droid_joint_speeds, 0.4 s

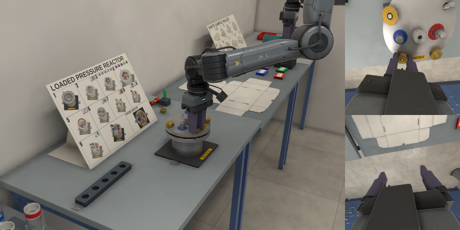R joints -40 12 -7 138 31 -98 -18, 199 -269 1099, 0 0 -100, 0 -100 0, 94. L joints -7 11 32 83 -62 -75 9, 318 446 945, 0 0 -100, -35 -94 0, 26. Torso joints 727. Base. Camera -114 1453 1510, 41 -80 -43, -89 -46 1

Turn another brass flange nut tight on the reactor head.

[0.00, 0.00, 0.00, 0.00, 0.00, 0.00, 0.00, 0.00, -0.05, 0.60, -0.68, -0.09, -0.31, 0.57, -1.21, 1.00, 0.000, 0.000, 0.000, 0.000]
